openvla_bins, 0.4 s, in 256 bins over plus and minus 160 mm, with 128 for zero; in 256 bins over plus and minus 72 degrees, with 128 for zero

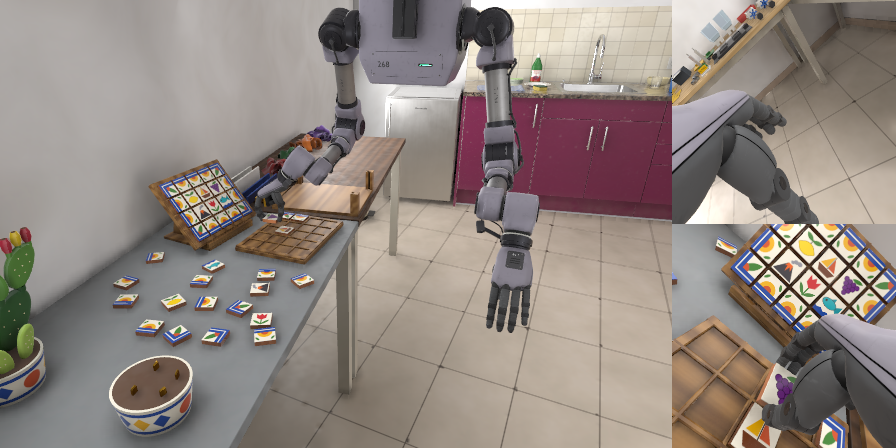R -214 -23 1515, 1 91 41, -95 -11 28, 43, tips 15 17 124, 23 75 125, 5 75 125, -12 42 56, -28 40 51. L 354 186 1010, 2 91 41, 39 -39 84, 96, tips 15 12 123, 26 -105 124, 5 -106 125, -16 -106 122, -40 -102 103. Base. Camera 676, -2 -91 -41

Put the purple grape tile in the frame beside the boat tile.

172 121 164 128 136 132 76 128 128 128 128 128 128 128 128 128 128 128 128 128 128 128 128 128 128 128 128 128 255 128 128 128 128 128 128 128 128 128 128 128 128 128 128 128 128 128 128
